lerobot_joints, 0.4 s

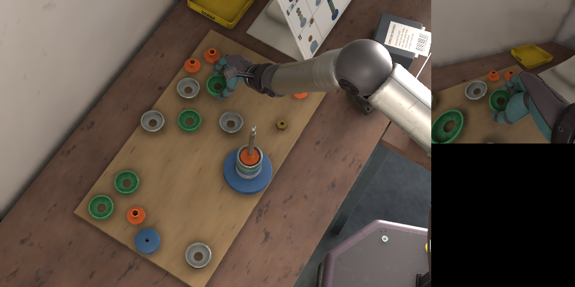R joints 23 72 -9 77 1 -14 55, 660 -314 40, 46 19 -87, 36 -93 0, 36, tips 15 10 124, 15 78 125, 7 44 66, -10 40 59, -21 40 53. Torso joints 785. Camera 515 514 1500, 7 -41 -91, -98 -20 1
{"j1.pos": 23.1, "j2.pos": 71.8, "j3.pos": -9.1, "j4.pos": 77.3, "j5.pos": 1.5, "j6.pos": -14.3, "j7.pos": 55.1, "grip.pos": 38, "thumb_x.pos": 15.2, "thumb_y.pos": 9.6, "thumb_z.pos": 124.4, "index_x.pos": 15.0, "index_y.pos": 78.0, "index_z.pos": 124.9, "middle_x.pos": 6.6, "middle_y.pos": 43.9, "middle_z.pos": 66.2, "ring_x.pos": -9.5, "ring_y.pos": 40.3, "ring_z.pos": 58.7, "little_x.pos": -21.4, "little_y.pos": 40.3, "little_z.pos": 53.3, "t1.pos": 785.5}

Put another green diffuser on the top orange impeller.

{"j1.pos": 18.4, "j2.pos": 55.7, "j3.pos": -11.3, "j4.pos": 91.2, "j5.pos": 3.7, "j6.pos": -11.6, "j7.pos": 54.2, "grip.pos": 23, "thumb_x.pos": 16.1, "thumb_y.pos": 22.4, "thumb_z.pos": 123.6, "index_x.pos": 16.1, "index_y.pos": 66.6, "index_z.pos": 123.5, "middle_x.pos": 6.6, "middle_y.pos": 44.9, "middle_z.pos": 63.1, "ring_x.pos": -10.5, "ring_y.pos": 41.8, "ring_z.pos": 56.7, "little_x.pos": -21.4, "little_y.pos": 41.3, "little_z.pos": 51.3, "t1.pos": 785.5}
